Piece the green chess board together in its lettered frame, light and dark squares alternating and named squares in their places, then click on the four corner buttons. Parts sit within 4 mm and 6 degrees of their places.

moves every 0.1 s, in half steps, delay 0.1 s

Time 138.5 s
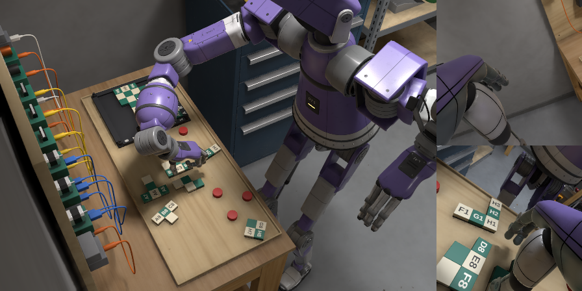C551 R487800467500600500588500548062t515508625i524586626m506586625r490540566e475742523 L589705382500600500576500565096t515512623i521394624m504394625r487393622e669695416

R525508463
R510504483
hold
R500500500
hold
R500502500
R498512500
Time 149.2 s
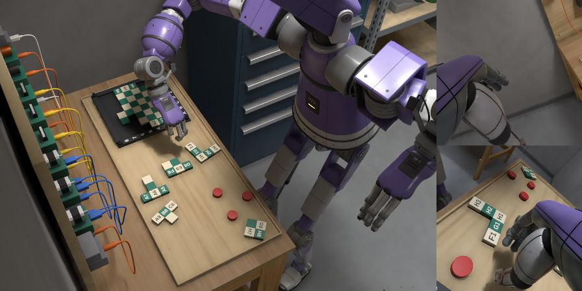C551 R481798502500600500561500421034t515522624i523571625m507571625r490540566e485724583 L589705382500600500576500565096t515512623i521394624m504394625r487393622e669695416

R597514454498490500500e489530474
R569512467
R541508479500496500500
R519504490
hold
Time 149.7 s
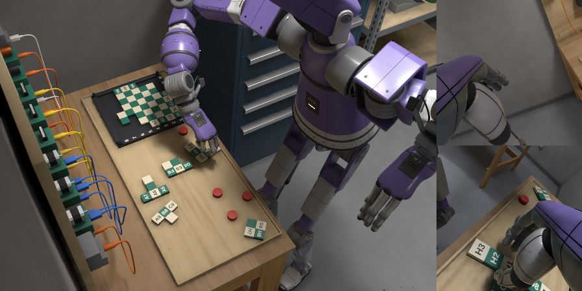C551 R500801493500600500566500425034t515522624i523571625m507571625r490540566e483730579 L589705382500600500576500565096t515512623i521394624m504394625r487393622e669695416

hold
hold
R500512502498500498500
R500522502496500497500
R500528500496500497500
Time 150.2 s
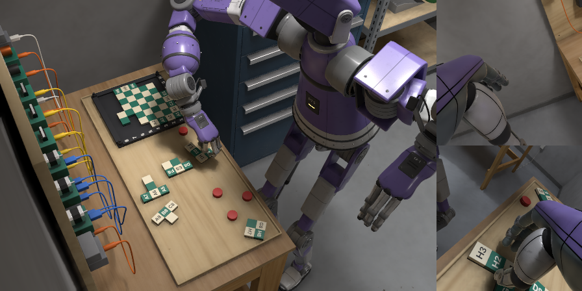C551 R500804493501600499566499425034t515522624i523571625m507571625r490540566e483731579 L589705382500600500576500565096t515512623i521394624m504394625r487393622e669695416

R500526498
R500520498
R500514500
hold
R500502500
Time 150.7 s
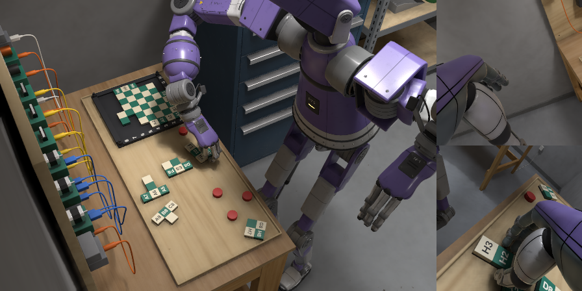C551 R500808493501600498566498425034t515522624i523571625m507571625r490540566e484733578 L589705382500600500576500565096t515512623i521394624m504394625r487393622e669695416

R500500500
hold
Rt500503500i500498500m500497500
Rt500506500i500493500m500495500
Ri500491500m500495500
Rt500505500i500496500m500495500
Rt500501500i500501500m500497500
Rt501507498i500499499m500498499
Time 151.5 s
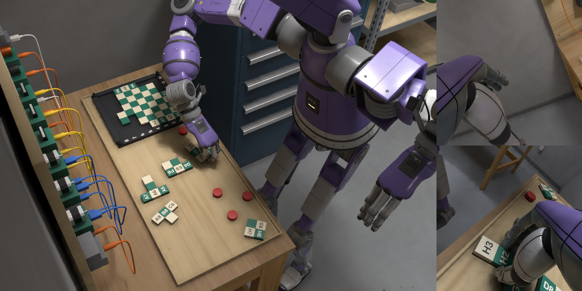C551 R500808493501600498566498425025t515526625i524566625m507566626r490540566e484733578 L589705382500600500576500565096t515512623i521394624m504394625r487393622e669695416

Rt501512497i499495499m500496498r500500497
Rt501515496i499493498m499494497
Rm499493497r500500497
Rt501514496i499492498m499493497r500500497
hold
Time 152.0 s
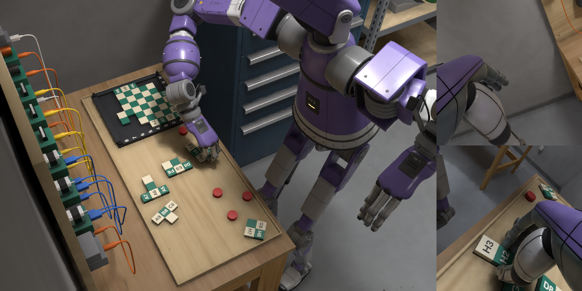C551 R500808493501600498566498425023t515528624i523565625m506566625r490540563e484733578 L589705382500600500576500565096t515512623i521394624m504394625r487393622e669695416

Rm500493498r500500497
hold
Rr500501497
R500494500
R500486500
R500476500r500501498
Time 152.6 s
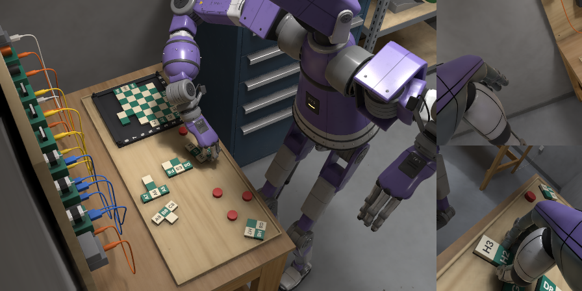C551 R500808493501600498566498425023t515528624i523565625m506566625r490541558e484732578 L589705382500600500576500565096t515512623i521394624m504394625r487393622e669695416

R500468500
R500468500
R500476500
R500486500
hold
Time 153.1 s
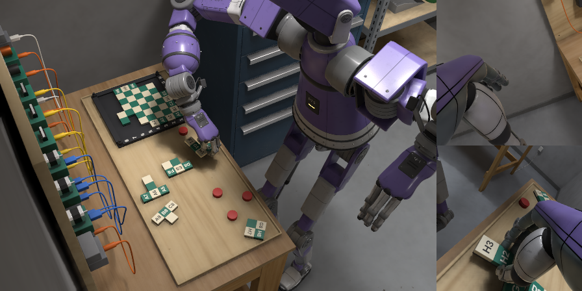C551 R500801493501600498566498425023t515528624i523565625m506566625r490542556e483729579 L589705382500600500576500565096t515512623i521394624m504394625r487393622e669695416

hold
hold
R495496505500508500500
R490494515500516500500
R482490528500532500500
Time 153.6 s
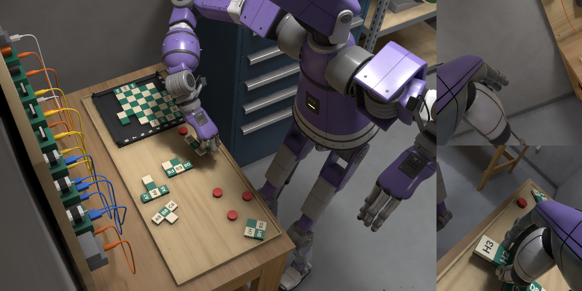C551 R499800494501600498563498422023t515528624i523565625m506566625r490542556e484729580 L589705382500600500576500565096t515512623i521394624m504394625r487393622e669695416

R475488539500546500500
R467490550500560500500
R462492556500566500500
R462496556500566500500
R463498554500564500500
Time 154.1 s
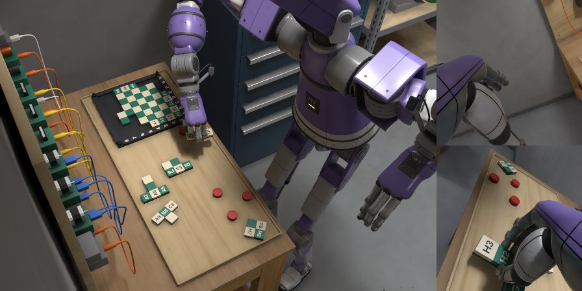C551 R490797507500600498513498401023t515528624i523565625m506565625r490542556e492709593 L589705383500600500576500565096t515512623i521394624m504394625r487393622e669695416

R467500550500560500500
R470500546500558500500
R465498548500558500500e544490534
R463498552498564500500
R460500555500568500500
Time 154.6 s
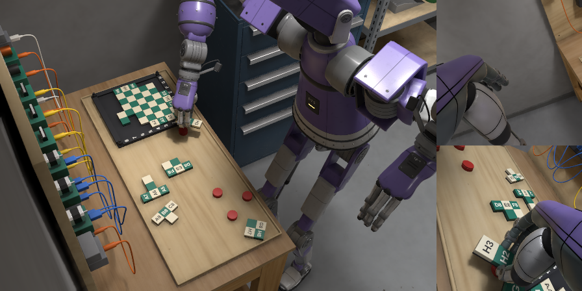C551 R481797520499600498460498409023t515528624i523565625m506565625r490542556e502702600 L589705382500600500576500565096t515512623i521394624m504394625r487393622e669695416

R460502557500572500500
R460500557500572500500
R460500557500570500500
R460500557500570500500
R460500557500570500500
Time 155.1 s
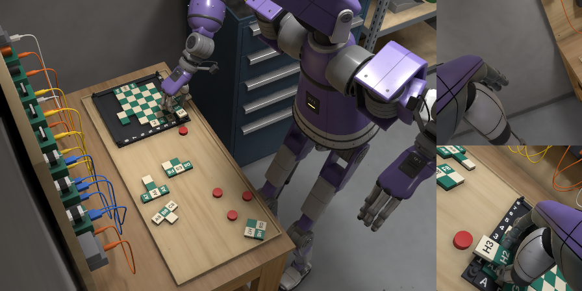C551 R471797536498600498413498452023t515528624i523565625m506565625r490542556e511704606 L589705382500600500576500565096t515512623i521394624m504394625r487393622e669695416

R460500557500570500500
R460500557502570500500
R460500557502570500500e494520497
R460500557502570498500
R460500557500570498500
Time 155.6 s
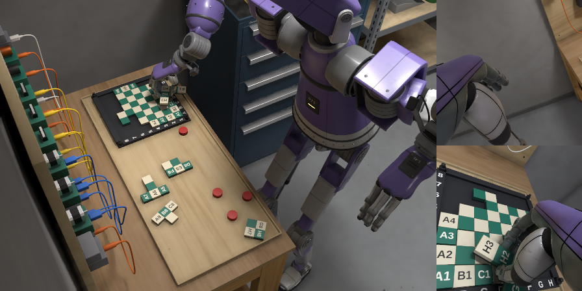C551 R460797551498600499401498514023t515528624i523565625m506565625r490542556e511708606 L589705382500600500576500565096t515512623i521394624m504394625r487393622e669695416

R458500557500570500500
R458500557502570500500
R460502555502568500500t500514496r500501500
R463504554500566500500
R465508548500560500500
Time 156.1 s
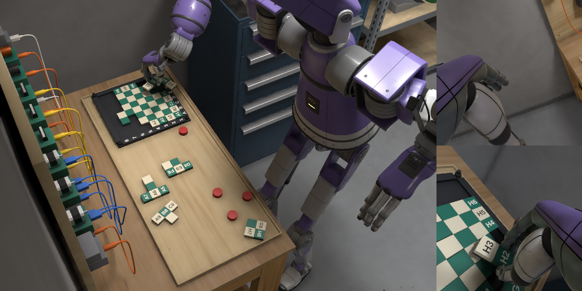C551 R450798566498600500429498571023t514528624i523565625m506566625r490543556e504710602 L589705382500600500576500565096t515512623i521394624m504394625r487393622e669695416

R471514538502548498500
R480516528502534500500
R488516517502520500500
R497514508
R500510500
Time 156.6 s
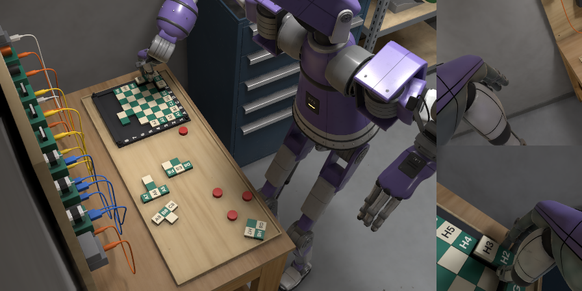C551 R445801573499600501451498587023t514528624i523565625m506566625r490543556e499712598 L589705382500600500576500565096t515512623i521394624m504394625r487393622e669695416

hold
hold
hold
R500502500498502500500
R498506500
R498506500500502500500
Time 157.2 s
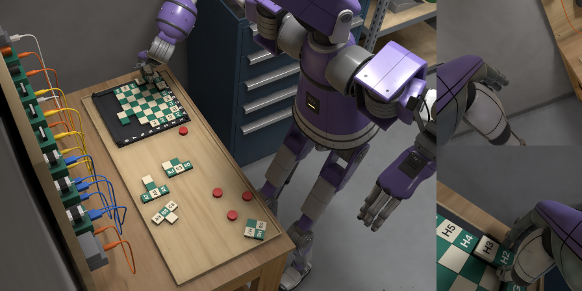C551 R445803573499600501452499588023t514528624i523565625m506566625r490543556e497712597 L589705382500600500576500565096t515512623i521394624m504394625r487393622e669695416

R500506500
R498504498
hold
R498502498
Rt502514496
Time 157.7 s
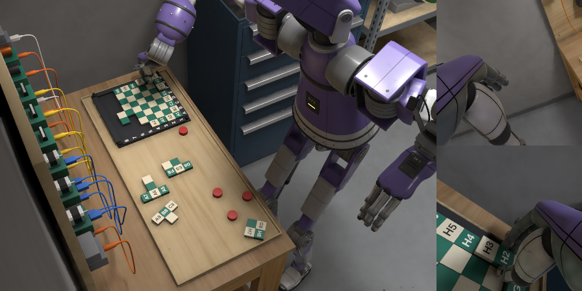C551 R445804573499600501452498588022t514528624i523565625m506566625r490543556e497712597 L589705382500600500576500565096t515512623i521394624m504394625r487393622e669695416

hold
hold
R498500498
R497500496
hold
Rt503513497
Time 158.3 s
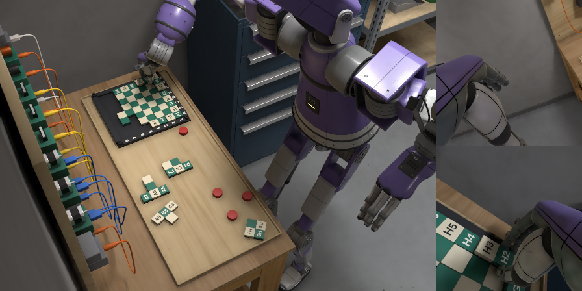C551 R445804572499600501452498588022t514528624i523565625m506566625r490543556e496712596 L589705382500600500576500565096t515512623i521394624m504394625r487393622e669695416

hold
hold
hold
Rt501507499i500496499m500496499
Rt499500500i500499500m500499500
Rt500499500i500501500m500501500
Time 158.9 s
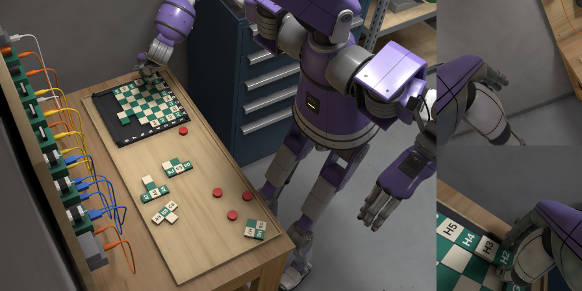C551 R445804572499600501452498588023t515527624i524565625m506566626r490543556e496712596 L589705382500600500576500565096t515512623i521394624m504394625r487393622e669695416

Rt500499500i500502500m500502500
Rt500498500i500503500m500503500
Rt500497500i500503500m500503500
Rt500496500i500503500m500503500
R500502500t501496500
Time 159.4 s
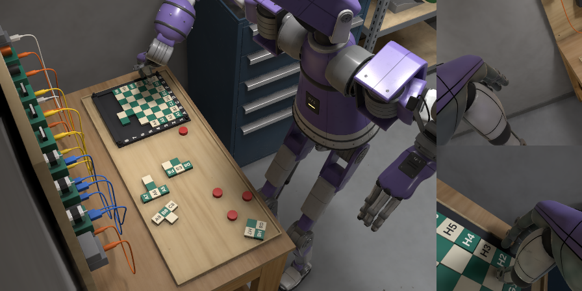C551 R445804572499600501452498588029t514525624i524569625m506569626r490543556e496712596 L589705382500600500576500565096t515512623i521394624m504394625r487393622e669695416

Rt501496500
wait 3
R500500500t500498500
R500496500
R498494500
Rt500501500r500499503
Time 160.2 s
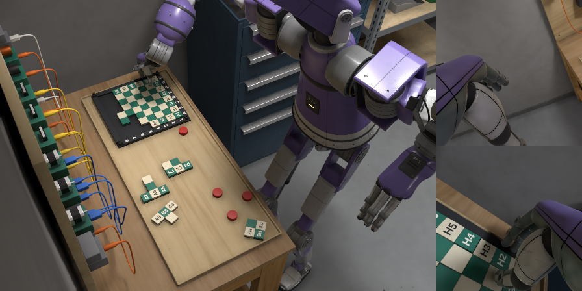C551 R445803572499600501452498588035t515520624i524570625m506571626r490543556e496712596 L589705382500600500576500565096t515512623i521394624m504394625r487393622e669695416

R500498500t500502500r500498506
Ri500501500r500497507
Rr500498506
R500498498t500495500i500506500m500506499r500499504
R501492496500498500500t500489500i500512500m500512499
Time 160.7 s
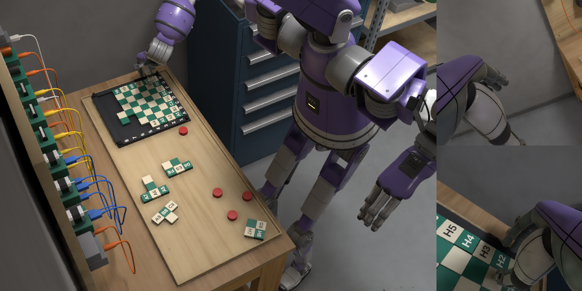C551 R444803572499600501452498588034t515522624i524571625m506571626r490540564e496712597 L589705382500600500576500565096t515512623i521394624m504394625r487393622e669695416

R506486485500488500500t500484500i500516500m500516500r500500502
R515480466500474500500t500482500i500517500m500518500
R522478440500456500500t500482500i500516500m500517500
R532482413500440500500i500511500e507502509
R538490394498430500500i500506500m500506500e498506498
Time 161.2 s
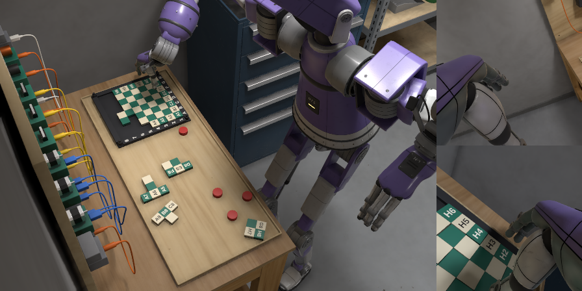C551 R447799565498600501437498578077t515501624i524593626m506593625r490540566e498711598 L589705383500600500576500565096t515512623i521394624m504394625r487393622e669695416

R542494384498428500500e485506488
R544498381500426498500
R544500379500426498500
R542500379498428500500
R542500381498428500500
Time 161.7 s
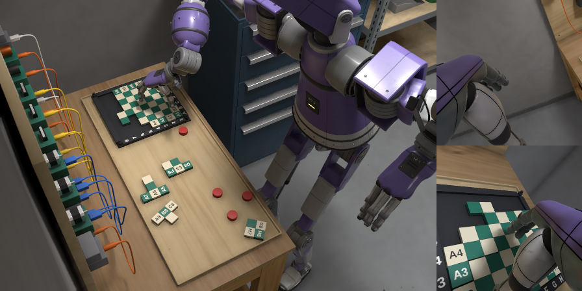C551 R458797535499600500403499523090t515494624i524599626m506599625r490540566e494713594 L589705382500600500576500565096t515512623i521394624m504394625r487393622e669695416

R544502383500428498500
R544502381500430498500e451510441
R542504382498442498500
R542508379498456500500
R541514388500474498500
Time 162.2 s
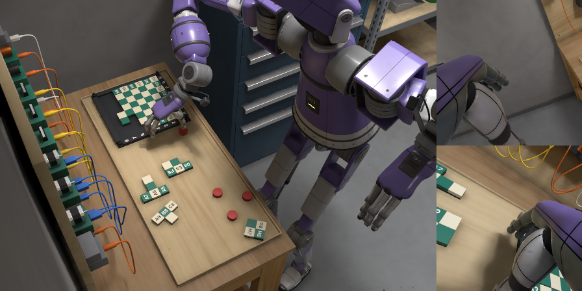C551 R469797503499600500408499462090t515494624i524599626m506599625r490540566e481716580 L589705383500600500576500565096t515512623i521394624m504394625r487393622e669695416

R536514398e451522386
R528512423e466516405
R519510446
R510506471
hold
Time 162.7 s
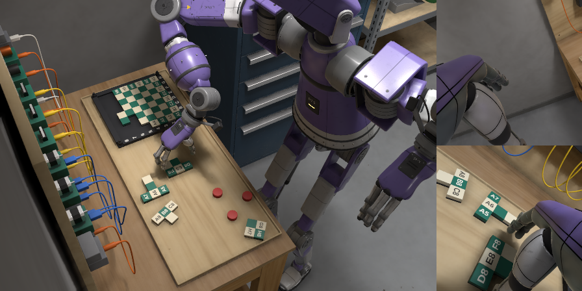C551 R477801479500600500412500452090t515494624i524599626m506599625r490540566e470721553 L589705382500600500576500565096t515512623i521394624m504394625r487393622e669695416

hold
hold
hold
R500512500500500502500
R500522500
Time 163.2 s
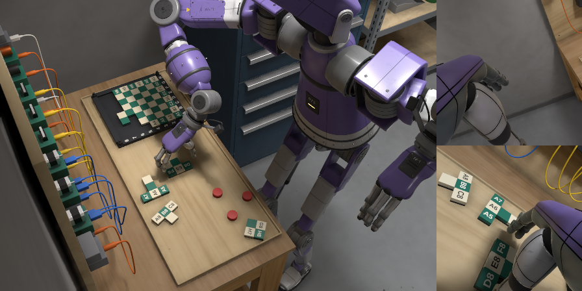C551 R478801478500600500412500452090t515494624i524599626m506599625r490540566e470722553 L589705382500600500576500565096t515512623i521394624m504394625r487393622e669695416

R500526502
R500524500
R500522500
R500516500
R500510500
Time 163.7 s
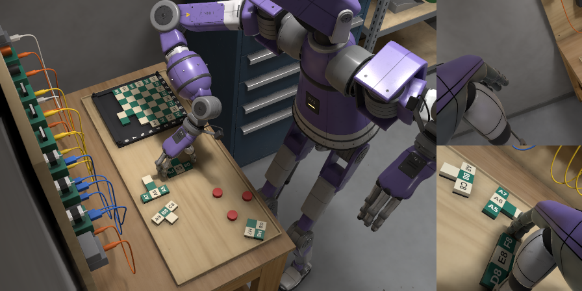C551 R477808478499600500412499452090t515494624i524599626m506599625r490540566e470725551 L589705382500600500576500565096t515512623i521394624m504394625r487393622e669695416

hold
R500500500
hold
Rt500504500i500498500m500497500
Rt500506500i500493500m500495500
Rt500506500i500491500m500495500
Rt500506500i500497500m500495500
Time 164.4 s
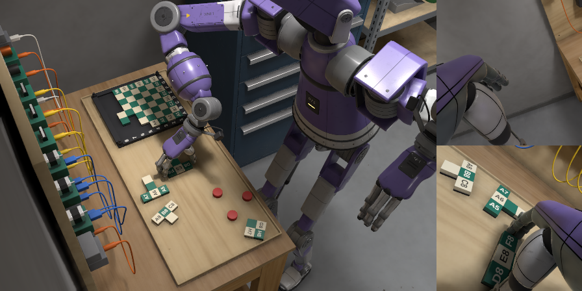C551 R478808478499600500412499452082t515499624i524595626m506596625r490540566e470726551 L589705382500600500576500565096t515512623i521394624m504394625r487393622e669695416

Rt500501500i500503500m500495500
Rt500506501i500499500m500499500
Rt500511501i500494500m500496500r500501498
Rt500518501i499491501m500493500r500500497
Rm500492500r500500497
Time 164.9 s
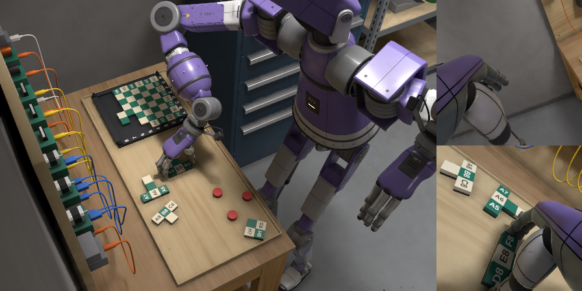C551 R477808478499600500412499452079t515500624i524594625m506594625r490541565e470726551 L589705382500600500576500565096t515512623i521394624m504394625r487393622e669695416

R500498500r500500497
R500494500m500491500r500500497
R500486500i500492500r500500497
R500476500r500500497
R500468500e497480506
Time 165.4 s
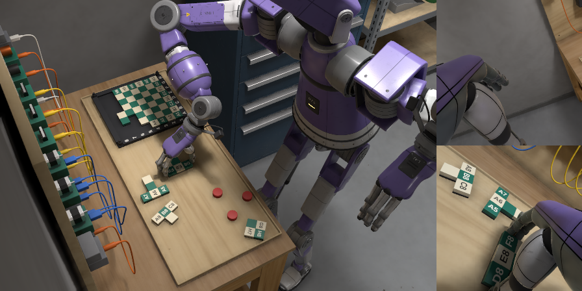C551 R478806478499600500412499452079t515500624i524594625m506594625r490540560e470724552 L589705382500600500576500565096t515512623i521394624m504394625r487393622e669695416

R500468500r500501497e497480506
R500476500e499486506
R500486500e499492504
Rt501517501r500501499
hold
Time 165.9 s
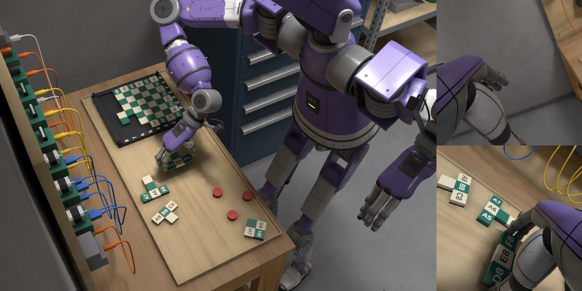C551 R477800479499600500412499452079t515500624i524594625m507594625r490542557e470721553 L589705382500600500576500565096t515512623i521394624m504394625r487393622e669695416

hold
R491496509500506500500t501517500r500501499
R477494521500516500500
R456490541500534500500
R438488558500548500500
R420488572502560500500e511484542
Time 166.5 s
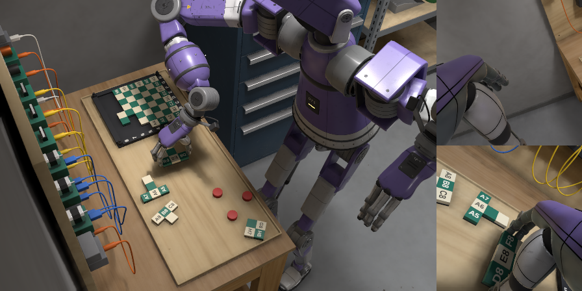C551 R471799485499600500405499468078t515500624i524594625m507594625r490543556e471720560 L589705382500600500576500565096t515512623i521394624m504394625r487393622e669695416

R411492581502566500500e511482536
R406496584502570500500e511488536
R406498586502570500500e510494528
R406500588502572500500e508496519
R408498585502570502500e503492508
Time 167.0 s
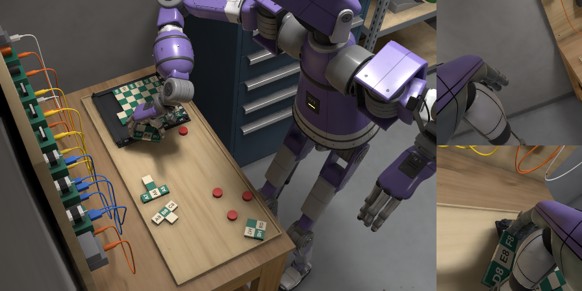C551 R447798507500600501404500529078t515500624i524594625m507594625r490543556e474717568 L589705382500600500576500565096t515512623i521394624m504394625r487393622e669695416

R406500584502570500500e500494500
R406502582502570500500e495500489
R415508577502564500500e492504483
R431514565502552500500
R447516547502538500500
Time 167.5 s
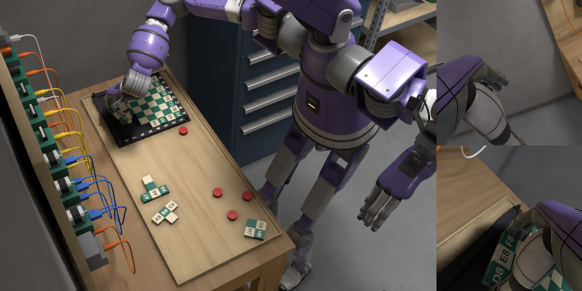C551 R426798527502600501435500576078t515500624i524594625m507594625r490543556e474717566 L589706382500600500576500565096t515512623i521394624m504394625r487393622e669695416

R468518528500524500500
R486516512500510502500
R496512503
hold
hold
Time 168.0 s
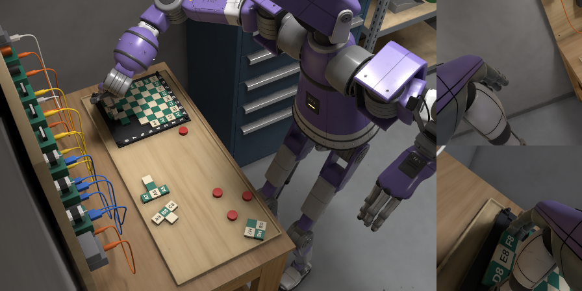C551 R418803534502600501451500587078t515500624i524594625m507594625r490543556e472719563 L589705382500600500576500565096t515512623i521394624m504394625r487393622e669695416

hold
R500500498
R500502498502500500500
hold
R502504500
R500506500
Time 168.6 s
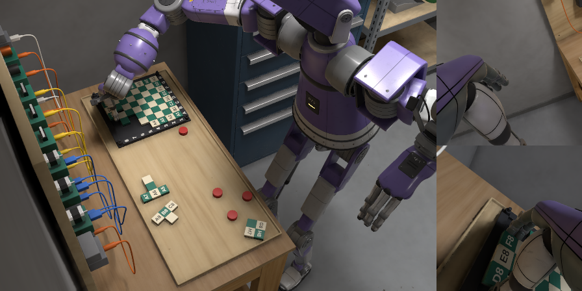C551 R418803534501600502451499587078t515500624i524594625m507594625r490543556e472720562 L589705382500600500576500565096t515512623i521394624m504394625r487393622e669695416

R500510498
R502508498
hold
R502504500
R500508500
